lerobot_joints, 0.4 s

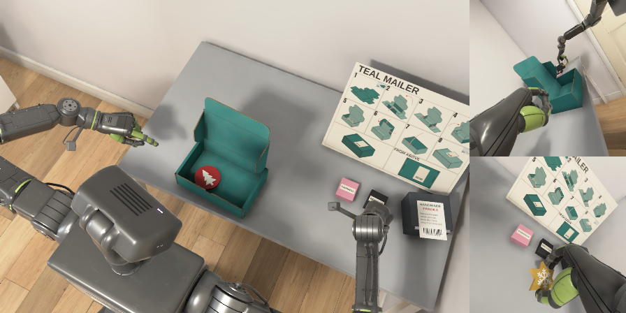R joints 23 70 -21 105 52 -68 30, 483 -433 871, -1 -6 -100, 99 -12 -1, 47, tips 15 14 124, 23 76 125, 7 76 125, -9 40 59, -21 40 54. L joints 1 94 -22 115 162 -38 -93, 374 265 917, 18 -44 -88, -36 80 -47, 0, tips 33 -78 95, 29 -110 122, 5 -40 64, -10 -38 59, -22 -37 55. Torso joints 374. Base. Camera -119 -309 2136, 43 22 -88, 47 -88 1
{"right_j1.pos": 23.0, "right_j2.pos": 69.7, "right_j3.pos": -20.7, "right_j4.pos": 105.4, "right_j5.pos": 52.1, "right_j6.pos": -67.6, "right_j7.pos": 30.3, "right_grip.pos": 48, "right_thumb_x.pos": 15.1, "right_thumb_y.pos": 14.5, "right_thumb_z.pos": 124.3, "right_index_x.pos": 23.1, "right_index_y.pos": 76.0, "right_index_z.pos": 125.0, "right_middle_x.pos": 6.6, "right_middle_y.pos": 76.1, "right_middle_z.pos": 124.8, "right_ring_x.pos": -9.5, "right_ring_y.pos": 40.0, "right_ring_z.pos": 59.4, "right_little_x.pos": -21.2, "right_little_y.pos": 39.9, "right_little_z.pos": 53.9, "left_j1.pos": 0.7, "left_j2.pos": 94.3, "left_j3.pos": -22.4, "left_j4.pos": 114.7, "left_j5.pos": 161.6, "left_j6.pos": -38.1, "left_j7.pos": -93.0, "left_grip.pos": 0, "left_thumb_x.pos": 32.8, "left_thumb_y.pos": -78.3, "left_thumb_z.pos": 94.8, "left_index_x.pos": 28.9, "left_index_y.pos": -109.8, "left_index_z.pos": 121.5, "left_middle_x.pos": 5.5, "left_middle_y.pos": -40.1, "left_middle_z.pos": 64.1, "left_ring_x.pos": -9.8, "left_ring_y.pos": -37.8, "left_ring_z.pos": 59.1, "left_little_x.pos": -22.1, "left_little_y.pos": -37.3, "left_little_z.pos": 54.7, "t1.pos": 374.3, "forward.pos": 0.0, "left.pos": 0.0, "turn_left.pos": 0.0}

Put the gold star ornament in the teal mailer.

{"right_j1.pos": 25.3, "right_j2.pos": 73.4, "right_j3.pos": -18.3, "right_j4.pos": 116.3, "right_j5.pos": 61.0, "right_j6.pos": -71.8, "right_j7.pos": 26.3, "right_grip.pos": 33, "right_thumb_x.pos": 15.9, "right_thumb_y.pos": 26.2, "right_thumb_z.pos": 122.7, "right_index_x.pos": 22.7, "right_index_y.pos": 70.1, "right_index_z.pos": 124.2, "right_middle_x.pos": 6.3, "right_middle_y.pos": 69.9, "right_middle_z.pos": 123.3, "right_ring_x.pos": -10.0, "right_ring_y.pos": 41.4, "right_ring_z.pos": 56.6, "right_little_x.pos": -21.2, "right_little_y.pos": 40.9, "right_little_z.pos": 52.2, "left_j1.pos": 0.7, "left_j2.pos": 94.3, "left_j3.pos": -22.4, "left_j4.pos": 114.7, "left_j5.pos": 161.6, "left_j6.pos": -38.1, "left_j7.pos": -93.1, "left_grip.pos": 0, "left_thumb_x.pos": 32.5, "left_thumb_y.pos": -78.2, "left_thumb_z.pos": 95.4, "left_index_x.pos": 28.3, "left_index_y.pos": -109.8, "left_index_z.pos": 121.6, "left_middle_x.pos": 5.5, "left_middle_y.pos": -40.1, "left_middle_z.pos": 64.0, "left_ring_x.pos": -9.7, "left_ring_y.pos": -37.5, "left_ring_z.pos": 59.2, "left_little_x.pos": -21.7, "left_little_y.pos": -37.6, "left_little_z.pos": 55.0, "t1.pos": 374.2, "forward.pos": 0.2, "left.pos": -0.1, "turn_left.pos": 0.0}
